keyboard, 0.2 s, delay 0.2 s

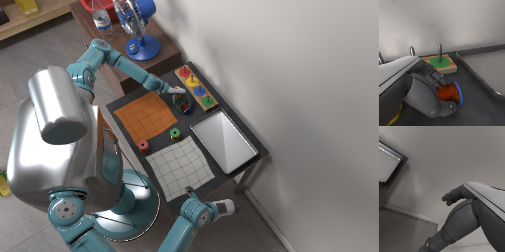R 103 1038 178, 0 100 0, 98 0 22, 96, tips 15 -12 123, 21 106 124, 4 106 125. L -40 1217 743, 36 74 -56, -84 0 -55, 37, tips 15 -20 125, 21 -71 125, 4 -73 126. Base. Camera 1250, -1 89 46, 100 2 0

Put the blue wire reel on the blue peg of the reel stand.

L> x18 thumb 0 4 1 index 1 -1 1
